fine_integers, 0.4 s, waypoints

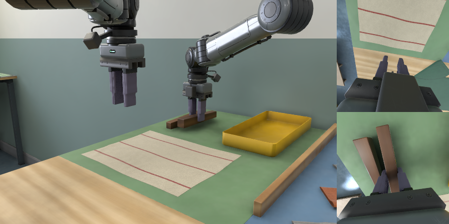R 435 -238 34, 0 0 -100, -97 -25 0, 28. L 229 121 175, 0 0 -100, -95 -31 0, 29. Base. Camera -384 374 315, 83 -50 -25, -52 -85 -1
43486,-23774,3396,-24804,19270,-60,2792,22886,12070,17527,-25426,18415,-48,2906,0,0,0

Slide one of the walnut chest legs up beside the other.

43227,-22686,2177,-24888,19161,-60,4292,22891,12078,17532,-25423,18414,-53,2906,1,3,0
